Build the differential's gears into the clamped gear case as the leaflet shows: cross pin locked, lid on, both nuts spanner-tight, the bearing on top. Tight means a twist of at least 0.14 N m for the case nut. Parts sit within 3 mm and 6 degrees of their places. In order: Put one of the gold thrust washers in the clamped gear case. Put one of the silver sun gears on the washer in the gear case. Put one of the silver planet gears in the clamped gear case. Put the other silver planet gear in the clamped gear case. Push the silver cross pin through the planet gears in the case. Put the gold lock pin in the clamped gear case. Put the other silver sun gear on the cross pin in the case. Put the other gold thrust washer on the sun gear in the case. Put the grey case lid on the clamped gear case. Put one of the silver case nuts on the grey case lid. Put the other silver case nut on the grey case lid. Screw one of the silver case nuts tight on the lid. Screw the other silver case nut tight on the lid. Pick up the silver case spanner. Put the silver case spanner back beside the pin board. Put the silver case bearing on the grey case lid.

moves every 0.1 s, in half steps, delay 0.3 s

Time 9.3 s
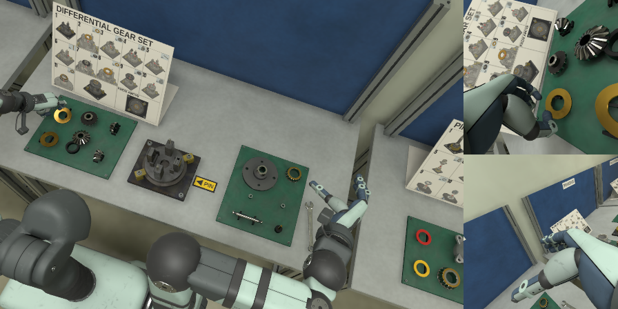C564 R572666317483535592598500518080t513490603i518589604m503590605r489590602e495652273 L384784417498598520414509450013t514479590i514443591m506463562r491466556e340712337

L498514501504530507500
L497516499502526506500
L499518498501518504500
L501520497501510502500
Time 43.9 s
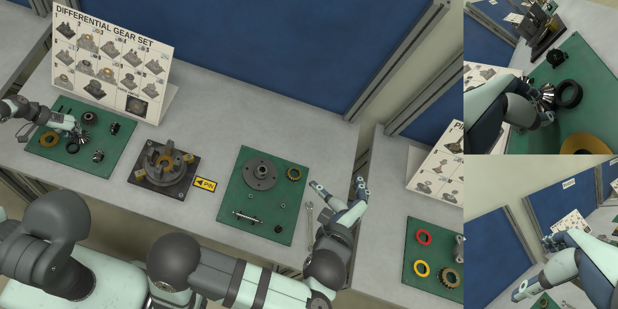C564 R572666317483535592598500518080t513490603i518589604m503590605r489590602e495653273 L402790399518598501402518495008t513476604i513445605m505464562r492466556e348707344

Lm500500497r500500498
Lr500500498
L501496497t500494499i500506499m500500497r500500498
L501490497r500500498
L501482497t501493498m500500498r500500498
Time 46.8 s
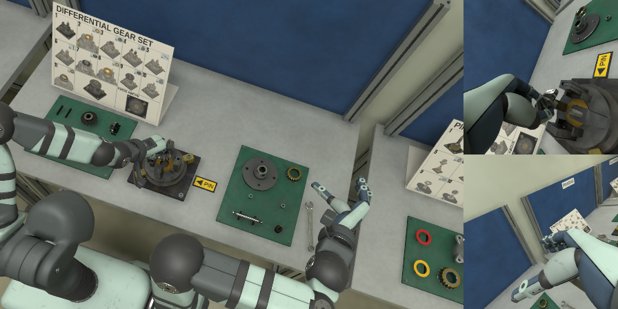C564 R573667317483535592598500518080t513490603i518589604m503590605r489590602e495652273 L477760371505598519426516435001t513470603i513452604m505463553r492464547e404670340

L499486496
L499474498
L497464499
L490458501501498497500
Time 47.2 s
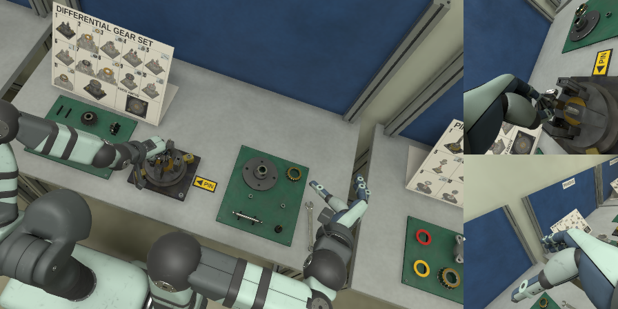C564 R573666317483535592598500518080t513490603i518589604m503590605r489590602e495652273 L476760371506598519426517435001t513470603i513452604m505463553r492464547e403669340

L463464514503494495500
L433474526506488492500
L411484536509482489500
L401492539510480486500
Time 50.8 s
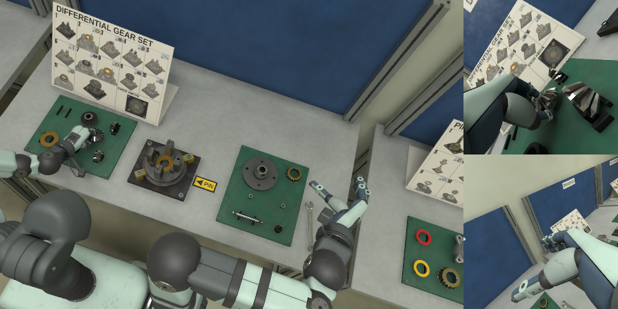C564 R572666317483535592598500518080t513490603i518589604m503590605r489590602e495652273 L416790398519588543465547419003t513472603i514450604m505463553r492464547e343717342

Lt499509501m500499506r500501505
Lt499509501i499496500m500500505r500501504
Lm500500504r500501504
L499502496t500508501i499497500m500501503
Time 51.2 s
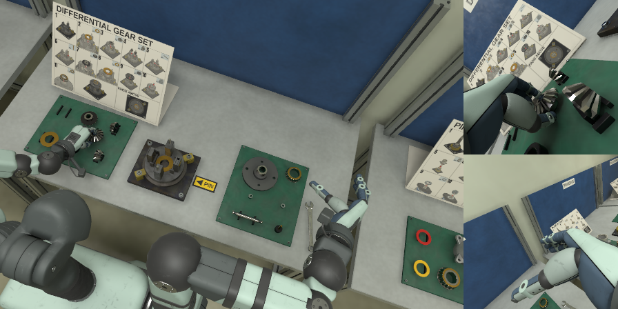C564 R572666317483535592598500518080t513490603i518589604m503590605r489590602e495652273 L416789398519588543465547419012t513478604i514443605m505463557r492465551e343717342

L498502494t500508501
L497502492t500509501
L497502492t500505501m500500501
L497502492t500497500i500504500m500500499r500500499
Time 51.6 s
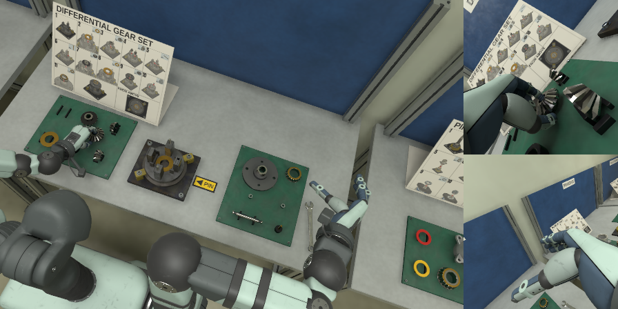C564 R573666317483535592598500518080t513490603i518589604m503590605r489590602e495652273 L416789398519588543465547419015t513480604i513440605m505463562r492466555e343717341

L497502491t500490498i501510498m500500498r500500498
L497500491t501487497i502514497m500500497r500500497
L497498492t500504501i500498501m500500501r500500501
L498496494t500507501i500495501
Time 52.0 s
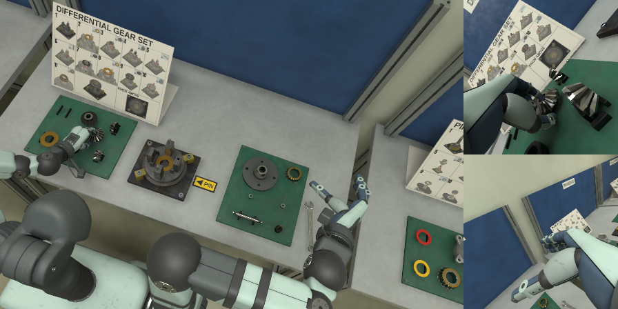C564 R572666317483535592598500518080t513490603i518589604m503590605r489590602e495653273 L416789396519588543465547419009t513476603i513444605m505464561r492466554e342717341

Lt499508502i499495501
L499494496
L499490496i499500500
L501484497498500501500t500503500i500501500
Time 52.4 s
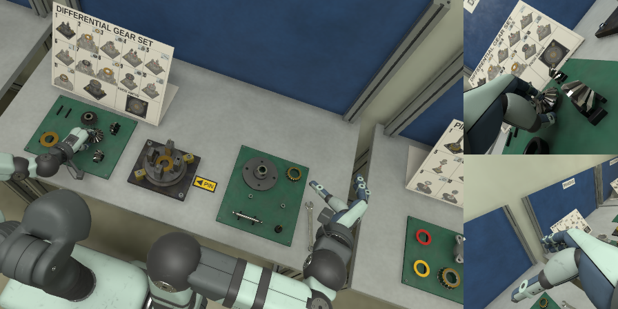C564 R572666317483535592598500518080t513490603i518589604m503590605r489590602e495652273 L415789396519588543465547419014t513479604i513440606m505464562r492466555e341718340

L501480497496500501500t500500499
L503478497494498506500t500498499
L504478499487498513500
L507474502480498517500t500499500e535428518
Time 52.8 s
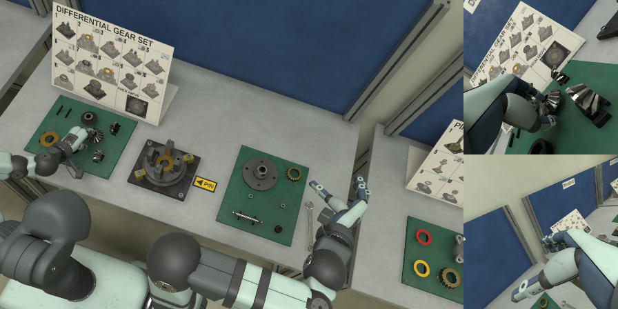C564 R572666317483535592598500518080t513490603i518589604m503590605r489590602e495652273 L415786396518589542465545418018t512483605i513440606m505464562r492466555e340716338

L506472504475498521500e559408527
L501472504476496523500e572406527
L499476503479494520500e568424520
L500484500485496513500e546454512
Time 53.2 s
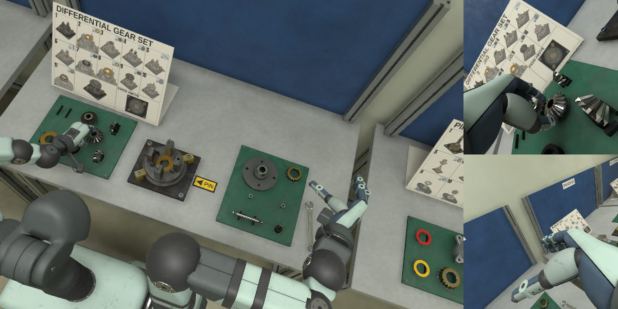C564 R572666317483535592598500518080t513490603i518589604m503590605r489590602e495653273 L416782396508595530461531413016t512481604i513440606m505464562r492466555e347702341

Le523480505
hold
hold
hold
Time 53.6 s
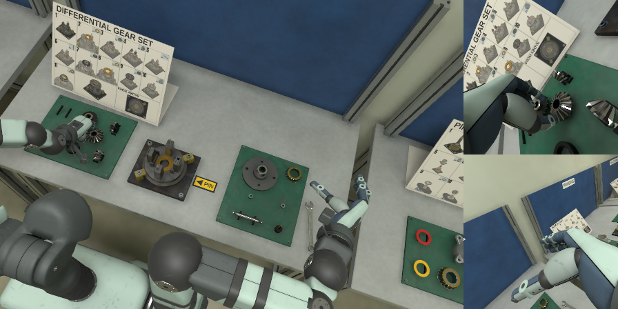C564 R573666317483535592598500518080t513490603i518589604m503590605r489590602e495652273 L416778396498598520461517409016t512481604i513440606m505464562r492466555e356691343

L499516503
L499532504500502500500
L499534503
L498528501
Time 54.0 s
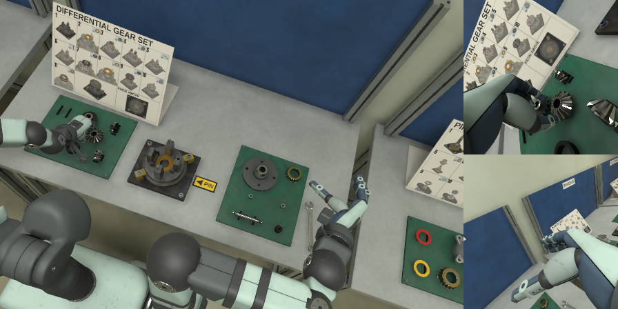C564 R573666317483535592598500518080t513490603i518589604m503590605r489590602e495653273 L416781397498598519461517409016t512481604i513440606m505464562r492466555e356692344

L499526498
L499524496
L498522494i500499500
hold
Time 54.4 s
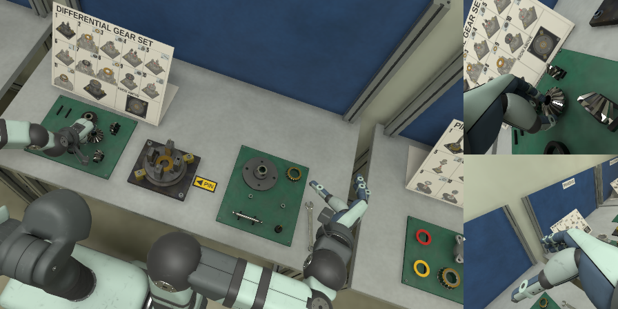C564 R572666317483535592598500518080t513490603i518589604m503590605r489590602e495652273 L416786397498598521461518410016t512481604i512441605m506464562r492466555e357696347

hold
hold
hold
Lt500498500i500502500
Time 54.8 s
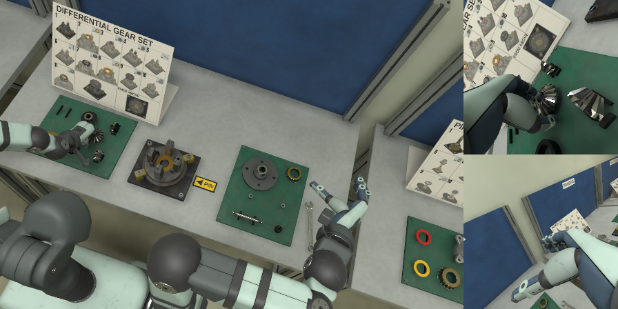C564 R573666318483536592598500518080t513490603i518589604m503590605r489590602e495653274 L416789397498598519460517410016t512481604i513441605m506464562r492466555e357698348

Lt500495500i500505500
hold
Lt500495500i500503500
Lt500496500i500499500
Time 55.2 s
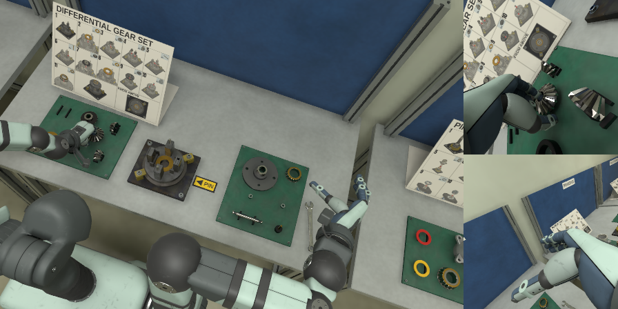C564 R572666317483535592598500518080t513490603i518589604m503590605r489590602e495653273 L416789397498598519460517410014t512480604i513442605m506464562r492466555e357697347

Lt500496500i500499500
Lt500496500
Lt500496500
Lt500497499i500505499
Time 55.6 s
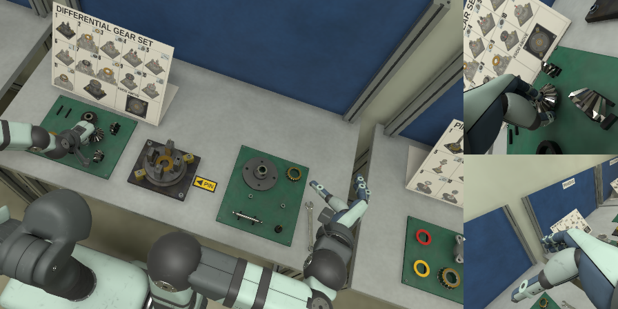C564 R573666317483535592598500518080t513490603i518589604m503590605r489590602e495653273 L416789397498598519460517410009t513475605i513443606m506464562r492466555e357697348

Lt501493498i501510498m500500498r500500498
Lm500500497
Lt501492498i502509498r500500497
L499498498i501509498m500500497
Lt501491497r500500498
Lm500500497r500500498
Lt501490497i501510497r500500498
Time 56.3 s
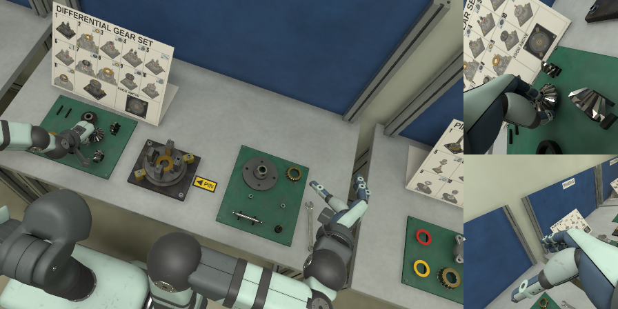C564 R573666317483535592598500518080t513490603i518589604m503590605r489590602e495653273 L416789397498598519460517410006t513473605i513445605m506463559r492466553e357697347

L499492498m500500497r500500498
L499484498r500500498
L501478497m500500498r500500498
L503478497t501489497i502511497m500499498r500499498
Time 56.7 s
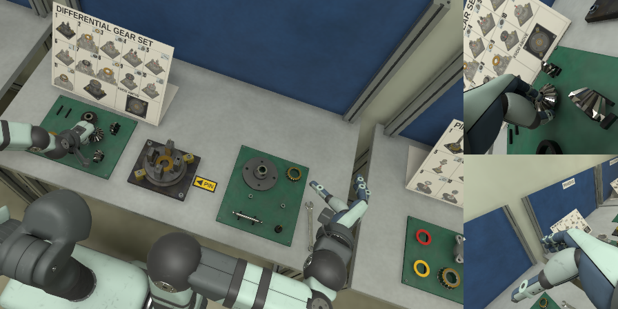C564 R573666318483535592598500518080t513490603i518589604m503590605r489590602e495653273 L415788397498598519460517410006t513473604i512445605m506463555r492466550e357697347

L507470496500502500500t501488496i502512496
L511462494t501487496i502513496e499484490
L520446489502504499500t501486495i502514495r500499499e504472486
L532432483502508499500e516458484
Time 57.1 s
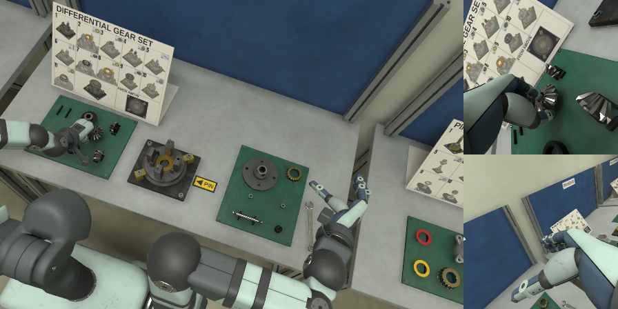C564 R572666317483535592598500518080t513490603i518589604m503590605r489590602e495653273 L416783397498598519460516410006t513473604i513445605m506463553r492465548e357694346

L553428474500512500500e534448487
L572434468500514500500r499499500e548446492
L580442463500516500500e558450496
L584446462500518500500
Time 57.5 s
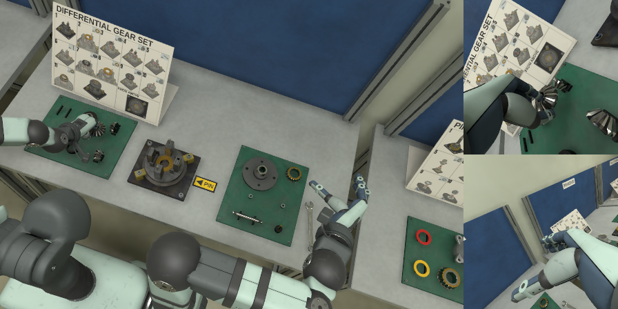C564 R572666317483535592598500518080t513490603i518589604m503590605r489590602e495652273 L423771394499598519455517412006t513472604i513445605m506462553r492465547e360686342

L582448462500518500500
L584450462500518500500
L588456460502518499500
L587468458502518499500
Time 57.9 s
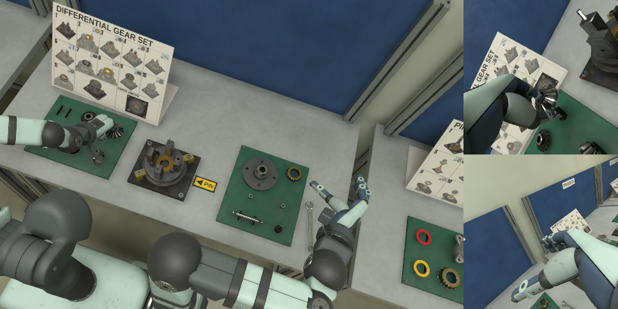C564 R573666318483535592598500518080t513490603i518589604m503590605r489590602e495652273 L441760386501598519444517418006t513472604i513445605m506462553r491464547e372676341

L592482459500520500500
L592496459499520498500e568496509
L588506460499520498500e570504513
L573514465500516500500e563508513
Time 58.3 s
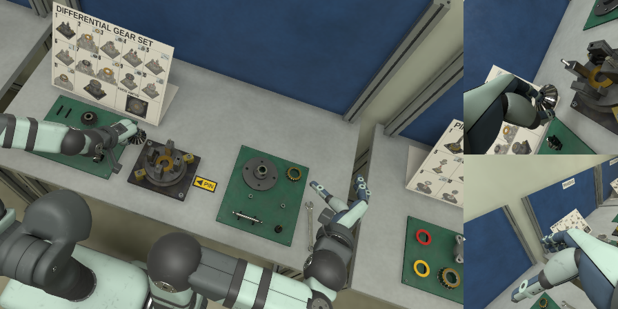C564 R573666317483535592598500518080t513490603i518589604m503590605r489590602e495652273 L460754378503598519434517427006t513472604i513445605m506462553r491464547e387669339

L545524477502510499500e547514514
L515532489e527518516
L497522497e511512513
L494506500499500498500e502506506
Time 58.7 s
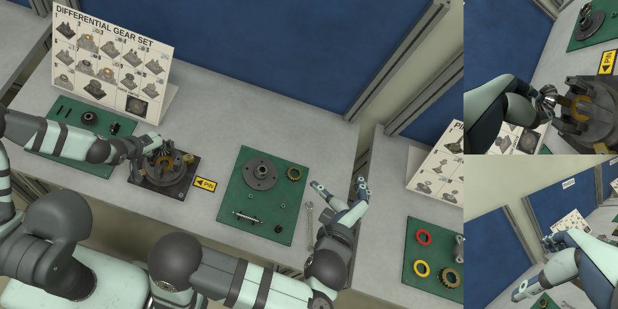C564 R573667317483535592598500518080t513490603i518589604m503590605r489590602e495652273 L476758371506598519426517435006t513472604i513445605m506462553r491464547e400670342

hold
hold
L499496498
hold
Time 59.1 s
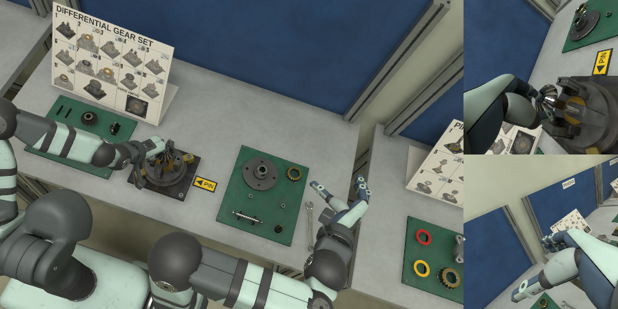C564 R573666317483535592598500518080t513490603i518589604m503590605r489590602e495652273 L475760371506598518426517435006t513472604i513445605m506462553r491464547e401672343

L499504498503500497500
L497514497506500494500
L494524496506500494500
L494532496504500494500
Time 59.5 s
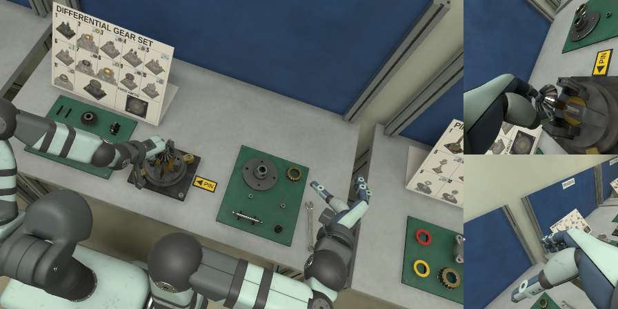C564 R573666317483535592598500518080t513490603i518589604m503590605r489590602e495652273 L476761371507598519426518435006t513472604i513445605m506462553r491464547e401672344

L497538497
L499540498
L497538499
L496530499
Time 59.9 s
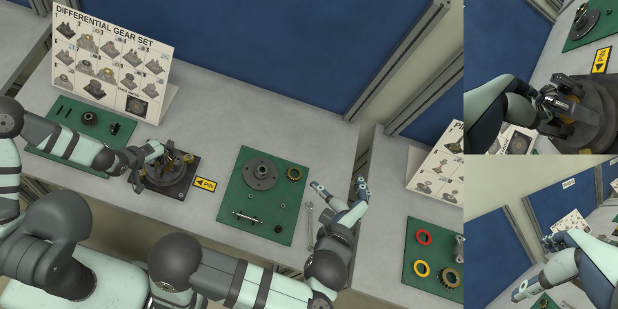C564 R573666317483535592598500518080t513490603i518589604m503590605r489590602e495652273 L476768371511597522427523436006t513473604i513446605m506462553r491464547e403676347

L496530499t500496499
L501520502t501497499i501506498
L499514498
L497508497t500509503i499492503m499501510r501502508
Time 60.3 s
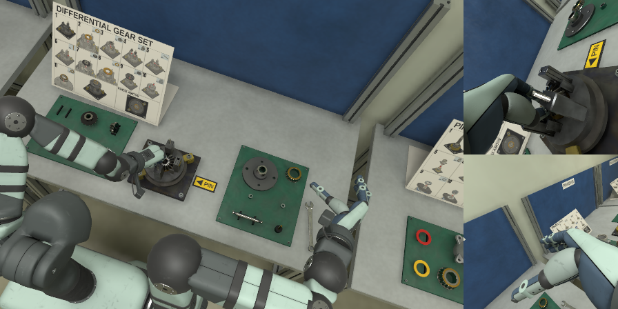C564 R573666317483535592598500518080t513490603i518589604m503590605r489590602e495653273 L475774371511597523427523436000t513463601i514454602m506462553r491464547e406680350

L497510497i499496503
L497514497
L498518501t500502501i499497501
L498512501500496500500t501494499i501505498m500500499r500500501
